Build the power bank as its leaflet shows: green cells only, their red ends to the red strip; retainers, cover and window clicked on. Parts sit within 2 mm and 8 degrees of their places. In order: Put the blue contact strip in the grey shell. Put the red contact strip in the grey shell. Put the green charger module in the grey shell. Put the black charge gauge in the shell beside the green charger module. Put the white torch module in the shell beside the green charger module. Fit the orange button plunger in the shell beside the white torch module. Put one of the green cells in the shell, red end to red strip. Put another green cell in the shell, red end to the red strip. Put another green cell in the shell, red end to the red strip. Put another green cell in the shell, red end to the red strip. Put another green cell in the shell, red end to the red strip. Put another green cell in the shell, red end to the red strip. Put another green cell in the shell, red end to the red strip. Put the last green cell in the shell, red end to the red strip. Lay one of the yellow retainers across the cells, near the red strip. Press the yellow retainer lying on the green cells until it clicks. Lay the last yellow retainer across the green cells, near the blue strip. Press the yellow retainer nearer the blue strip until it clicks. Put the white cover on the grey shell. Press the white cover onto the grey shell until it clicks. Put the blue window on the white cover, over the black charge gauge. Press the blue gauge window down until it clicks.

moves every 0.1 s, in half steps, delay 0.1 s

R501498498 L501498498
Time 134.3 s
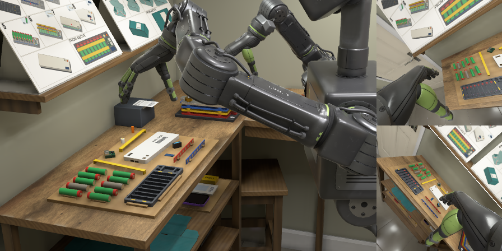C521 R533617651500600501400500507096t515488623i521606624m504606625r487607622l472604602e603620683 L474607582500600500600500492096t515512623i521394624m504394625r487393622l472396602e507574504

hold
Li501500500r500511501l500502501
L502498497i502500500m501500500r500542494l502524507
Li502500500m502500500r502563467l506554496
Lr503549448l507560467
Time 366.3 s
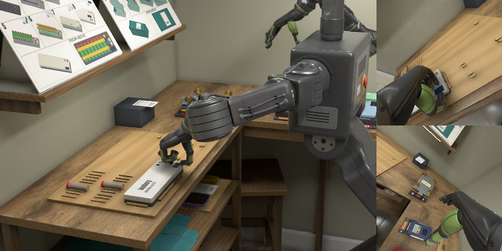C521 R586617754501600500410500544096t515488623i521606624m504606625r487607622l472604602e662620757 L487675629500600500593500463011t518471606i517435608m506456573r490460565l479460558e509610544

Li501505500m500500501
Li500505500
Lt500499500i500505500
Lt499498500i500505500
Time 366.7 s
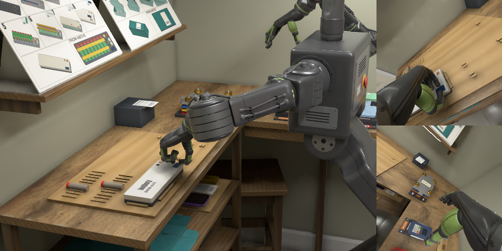C521 R586617754501600500410500544096t515488623i521606624m504606625r487607622l472604602e662620757 L487675628500600500593501463002t518466606i518442608m506456574r490460566l479461559e509610543

Lt500497500i501505500
Lt500497500i501505500
Lt500497500
Lt500497500
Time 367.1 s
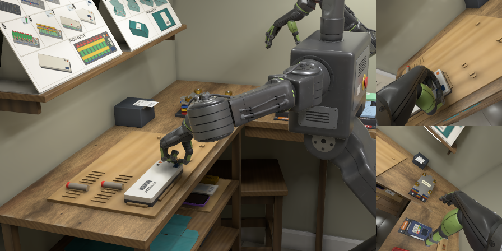C521 R586617754501600500410500544096t515488623i521606624m504606625r487607622l472604602e662620757 L487675628500600500593501463000t518463607i519448608m506456574r490460566l479461559e509610543

Lt500496500
Lt500495500
Lt500499499i500502499
Lt500498498i500504498m500500499r500500498l500499499
Lm500500497r500500497l500499498
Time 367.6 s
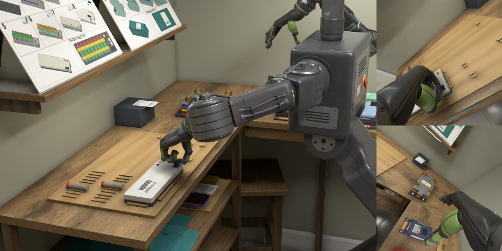C521 R586617754501600500410500544096t515488623i521606624m504606625r487607622l472604602e662620757 L487675628500600500593501463000t517460607i519448608m506456574r490460566l479461559e509610543

Lm500500497r500500497l500500498
L500504497m500500497r500500497l500500498
L501510498m500500497r500499498l500499498
L501516498r500499498
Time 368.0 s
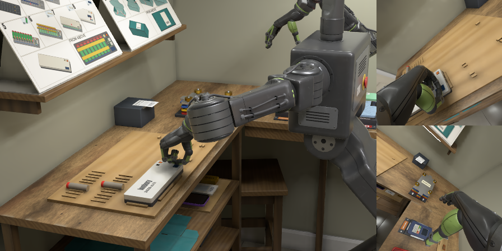C521 R586617754501600500410500544096t515488623i521606624m504606625r487607622l472604602e662620757 L487675628499600501593501463000t517460606i519450608m506456570r490460562l478461556e509610543

L503522500t501496498
L504526498t501493497i501505497m500500499r500499499l501500499
L502528497t501492497i501507497m500500497r500499498l501499498
L502528497r500499497
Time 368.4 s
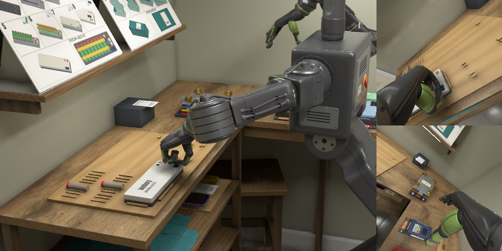C521 R586617754500600500410500544096t515488623i521606624m504606625r487607622l472604602e662620757 L487676628498600502593503463000t517460605i520449606m506456568r490459561l479460555e509611543

Lm500500497l500500498
Li499506498m500499497r500499497l500500498
hold
hold
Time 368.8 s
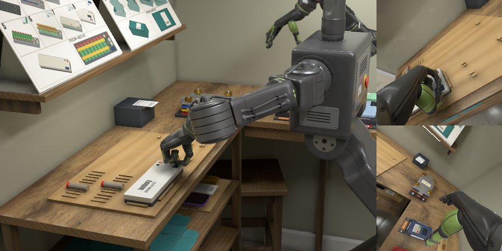C521 R586617754500600500410500544096t515488623i521606624m504606625r487607622l472604602e662619758 L487676628498600502593503463000t517460604i522451605m506456564r490458557l479459552e509611543

L504516498
L502502497
L501482498m500500499l500499499e497484500
L501462498r499499499
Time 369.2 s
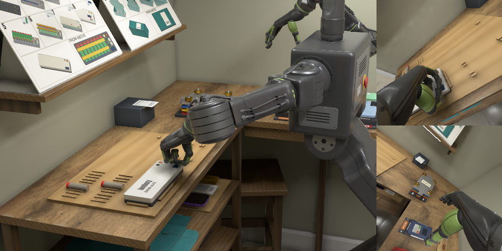C521 R586617754501600500410500544096t515488623i521606624m504606625r487607622l472604602e662620758 L487676628500600501593501463000t517459605i522451606m506455563r490458556l478459552e510611543

L500446490t501497498i498503498m500500501r499500501l500500501
L497438475t501506501i497493500m500501506r500500503l500500503
L491434456t500515501i495480501m500502508r500501506l501502507
L488434443t500517502i497479501m500500506r500502508l501503507
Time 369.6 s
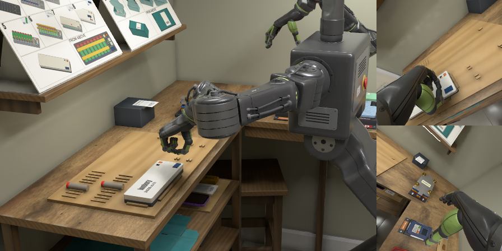C521 R586617754500600500410500544096t515488623i521606624m504606625r487607622l472604602e662620758 L487664624499600501593501463000t517463606i520446607m506456567r490458558l478458553e513607539

L490446447t499513500i497485500m500500506l501502504
L492464464i499494500r500501503l500501502
L494480481t500502499
Lr500500501
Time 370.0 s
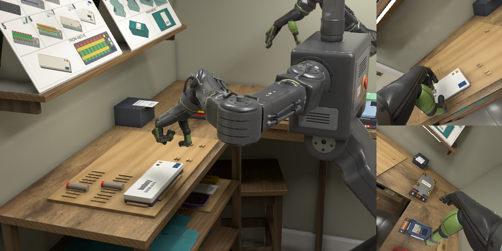C521 R586617754500600500410500544096t515488623i521606624m504606625r487607622l472604602e662620758 L485654615499600501593501463021t516478607i517428608m506457574r490460565l479461559e524606530

hold
hold
hold
hold
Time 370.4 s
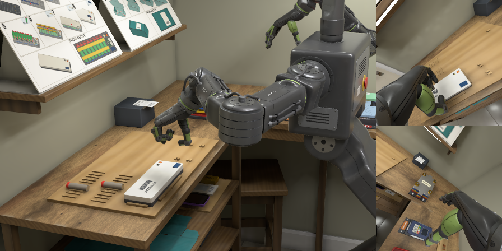C521 R586617754501600500410500544096t515488623i521606624m504606625r487607622l472604602e662620758 L485653614500600501593501463021t517478606i517427608m506457574r490460566l478461559e524606529

hold
hold
hold
hold
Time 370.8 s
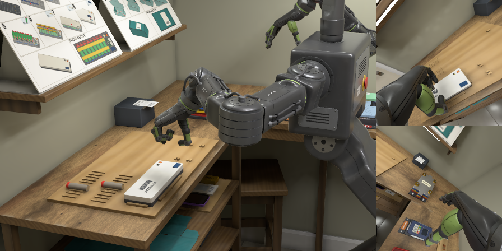C521 R586617754501600500410500544096t515488623i521606624m504606625r487607622l472604602e662620758 L485653614500600501593501463021t517478606i517427608m506457574r490460566l478461559e524606529

hold
hold
hold
hold
